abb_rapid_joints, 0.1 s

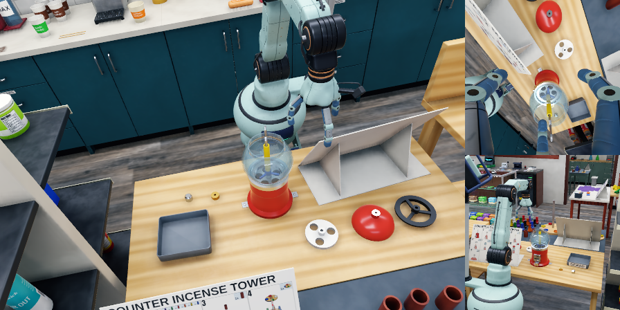R joints -1 4 82 1 83 60, 445 9 359, -1 2 -100, 50 -87 -2, 125, tips 0 -70 147, 61 35 147, -61 35 147. Torso joints 143. Base. Camera 1082 -255 939, -71 3 -70, 16 98 -12
MoveAbsJ [-0.6,3.9,82.4,1.1,82.7,60.4], vmax, fine, tool0;
g_MoveTo 124.8;
Set_thumb [0.0,-70.2,146.9];
Set_index [61.3,35.1,147.0];
Set_middle [-60.8,35.5,146.8];
Set_torso [142.7];
Set_base [0.0,0.0,0.0];

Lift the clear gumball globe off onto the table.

MoveAbsJ [6.1,1.5,82.5,1.6,85.3,53.9], vmax, fine, tool0;
g_MoveTo 125.2;
Set_thumb [0.0,-70.3,146.9];
Set_index [61.6,35.2,146.9];
Set_middle [-61.4,35.2,147.3];
Set_base [0.0,-0.2,0.0];
